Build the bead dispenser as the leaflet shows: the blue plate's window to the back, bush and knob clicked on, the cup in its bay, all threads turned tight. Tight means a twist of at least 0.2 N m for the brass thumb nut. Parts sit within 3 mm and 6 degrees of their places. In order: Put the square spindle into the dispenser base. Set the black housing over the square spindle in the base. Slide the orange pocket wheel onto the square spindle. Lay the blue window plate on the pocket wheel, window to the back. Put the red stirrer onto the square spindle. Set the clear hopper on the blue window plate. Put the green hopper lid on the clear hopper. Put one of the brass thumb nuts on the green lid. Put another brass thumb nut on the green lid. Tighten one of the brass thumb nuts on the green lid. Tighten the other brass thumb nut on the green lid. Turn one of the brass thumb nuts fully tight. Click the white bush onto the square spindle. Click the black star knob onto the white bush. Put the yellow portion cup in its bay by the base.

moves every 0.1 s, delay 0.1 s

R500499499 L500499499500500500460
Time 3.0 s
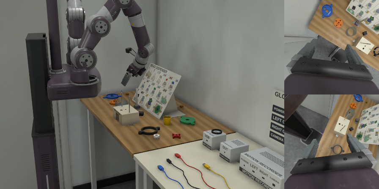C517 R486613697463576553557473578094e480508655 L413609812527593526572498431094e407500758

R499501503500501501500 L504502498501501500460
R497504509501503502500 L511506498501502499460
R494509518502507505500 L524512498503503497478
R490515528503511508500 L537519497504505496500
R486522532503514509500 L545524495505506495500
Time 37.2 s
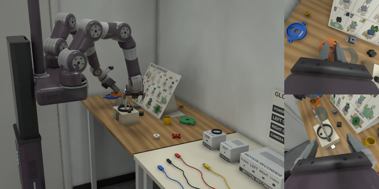C517 R491648730494564576600500508094e476547671 L461667821555572543561501421022e413563768

L514467454499512499500
L514467454499512499500
L514468454500512500500
Re499500500 L513468454500512500500e502468478
L513468454499511499500
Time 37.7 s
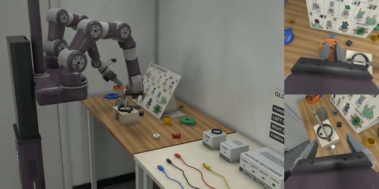C517 R491648730494564576600500508094e476547671 L468648795562572530542501409022e414545755

L514472452499512499500
L514478449499513500500
L514484448499513500500
L514489448500513500500
L513495452500512499500
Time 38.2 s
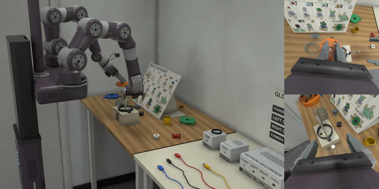C517 R491648730494564576600500508094e475547671 L475636769567572516522501402022e413532742

L511500461499510499500
L507504473499507500500
L503507483499505500500
L501505491
hold
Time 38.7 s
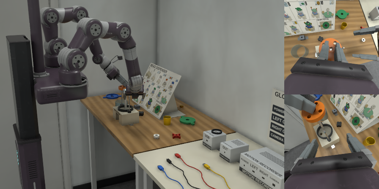C517 R491648730494564576600500508094e475547671 L480638754569572506509500400022e416532736

hold
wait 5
L500500499
L501501499500499500500
L500502499
L499503499
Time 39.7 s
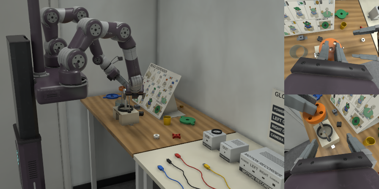C517 R491648730494564576600500508094e475547671 L480638754569572506509500400022e416533736

L499503499
L500503499
L500504499
L499505500
hold
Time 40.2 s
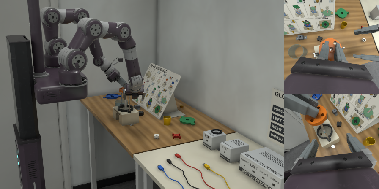C517 R491648730494564576600500508094e475547671 L480641754569572506509500400022e417535736

hold
hold
hold
hold
L499506499
L499513499
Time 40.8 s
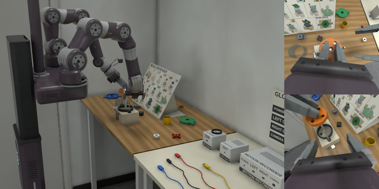C517 R491648730494564576600500508094e475547671 L480642754569572507509500400022e417536736

L499519499
L499522499
L499524499
L499524499
L499524499
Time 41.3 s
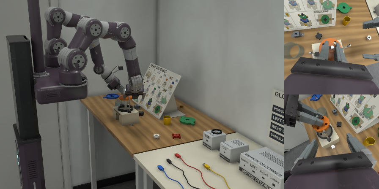C517 R491648730494564576600500508094e475547671 L480654754569572506509500400022e421545739

L498524499
L498523499
L499520499
L499515499
L499511499
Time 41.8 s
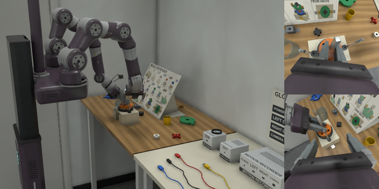C517 R491648730494564576600500508094e475547671 L480666754569572507510500400022e425557741

L499510499
L501507499
L500502499
hold
hold
hold
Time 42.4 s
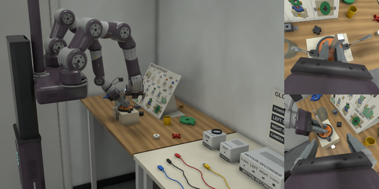C517 R491648730494564576600500508094e475547671 L480670754569572507510500400022e426561742

hold
hold
hold
L500500499500500499514
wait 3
R504499498500501499500 L499494499
R511499496500503499500e500500499 L499487499e502487501
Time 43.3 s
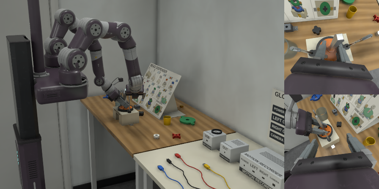C517 R491648730494564576600500508094e475547671 L480670754569572507509500400036e426561742

R520499494500504500500 L499475499
R528500492500505500500 L500461499
R526500492500505500500 L500453499
R519498494500504500500 L500451499
R510499496 L499457502
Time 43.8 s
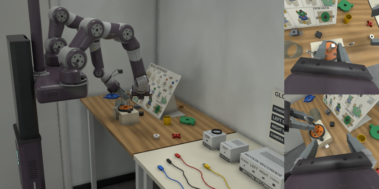C517 R502649727499564577600500501094e479548668 L480655754569572507510500400036e423547740

R503499499500501499500 L499468505500499500500
L497479513500497500500
L494488524500494500500
L492497535500491500500
L488506545500488500500
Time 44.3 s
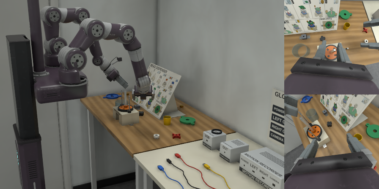C517 R505648727501564576600499499094e480549667 L479639759569572510514500401036e417534739

L487512551500486500500
L486516552500486500500
L486519551501486501500e502518526
L486520551501486501500
L486520550501486500500
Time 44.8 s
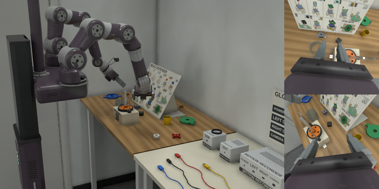C517 R505648727501564576600499499094e480549667 L473647786565572525537499407036e417541751

L485520550501486500500
L485520550501486500500
L485520549501486500500
L486520549501486501500
L486520549501486501500
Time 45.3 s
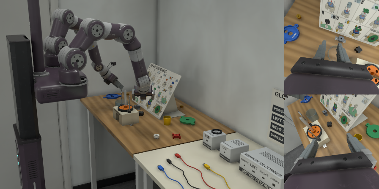C517 R505648727501564576600499499094e480549667 L466658813557572540558499419036e416554764

L485520549501486500500
L485520549501486500500
L485520548501486500500
L486519546501487500500
L487517541501488501500
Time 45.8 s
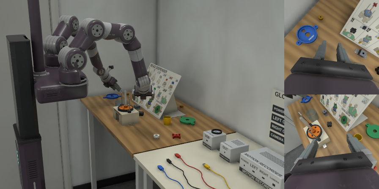C517 R505648727501564576600499499094e480548667 L459670840545572552576499435036e415570775

L489513534501490501500
Re502501500 L492509525501492500500e497527502
Re502501501 L494505516501495500500e497522498
Re502501501 L496502508501497500500e498514498
L498499503e500506499
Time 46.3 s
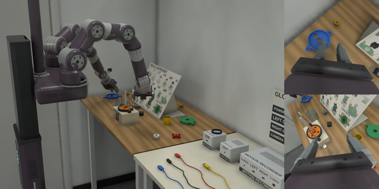C517 R505649727501565576600499499094e480549667 L454678856536572559585500448036e413584779

hold
hold
hold
hold
L503502503500500500490
L506506508
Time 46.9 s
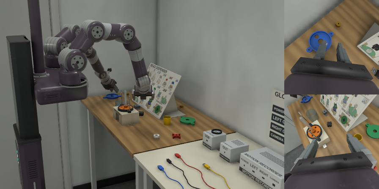C517 R505648727501564576600499499094e481548667 L454678857536572560586500449036e413586779

L508512513
L509517515
L507519510501500500500
L503517504
L500511501
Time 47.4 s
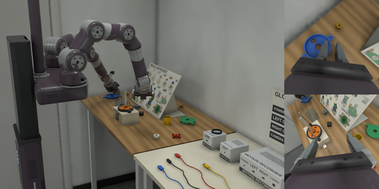C517 R505648727501565576600499499094e480548667 L458686864536572559586500448026e416595784

L499506499
L499502499
hold
hold
hold
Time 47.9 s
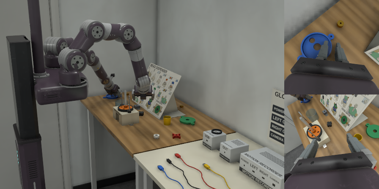C517 R505648727501564576600499499094e481548667 L458690865536572560586500449026e416600784

hold
L499499498500500500474
hold
hold
hold
L500495497
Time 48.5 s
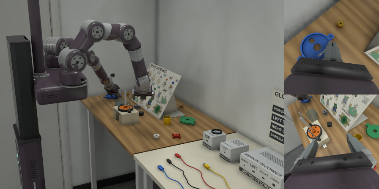C517 R505648727501564576600499499094e481548667 L458689865536572560586500449003e416600784

L500488496
L501480492500502500500
L502477483500506500500
L505475471500510500500
L507475459500514500500
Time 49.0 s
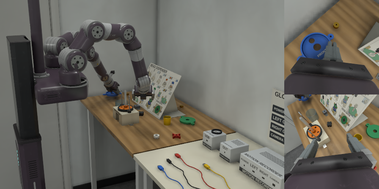C517 R505648727501565576600499499094e481548667 L459683861538571559584500446003e416592783

L508475451499516500500
L508475448499517500500
L509475448499518500500
L509476447499519500500
L509476447499519500500
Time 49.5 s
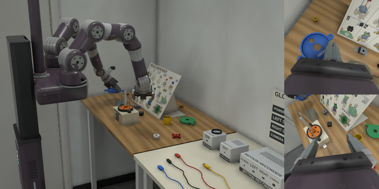C517 R505648727501564576600499499094e481548667 L463669835553572545563501423003e415571776

L509475448499518499500
L509475447499518499500
L508476447499518500500
L508476447499518500500
L508476447499519500500
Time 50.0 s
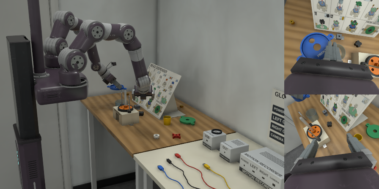C517 R505648727501564576600499499094e481548667 L467657807564572526536501407003e414553768

L507475447499519500500
L507475447499518499500
L507476447499518499500
L507477446499518500500
L507478445499519500500
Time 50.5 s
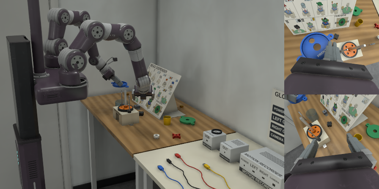C517 R505648727501564576600499499094e481548667 L471644780569572504505501400003e414539758

L506481444499519499500
L506486445499519499500
L506491446500519500500
L505496453500517500500
L503501462499513500500
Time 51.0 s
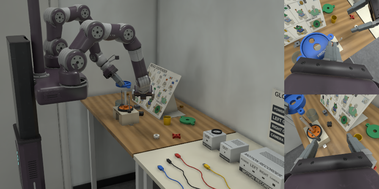C517 R505648727501564576600499499094e481548667 L474637752566573481472501404003e417531747

L501505473499509499500
L500507484499505499500
L500505493500503500500
L499502497
L499500498500500500500
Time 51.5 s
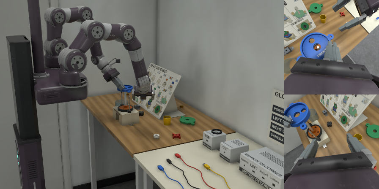C517 R505648727501564576600499499094e481548667 L475640742564572473461500408003e420533744

L499499499
hold
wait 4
L500500499499501500500
L500503499498502499500
L500506500
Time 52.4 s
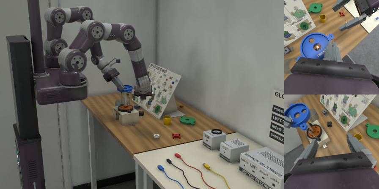C517 R505648727501564576600499499094e481548667 L475640742564572473461500408003e420533745

L499508500499501500500
L499508499
L500505499
L499503499
L499503499
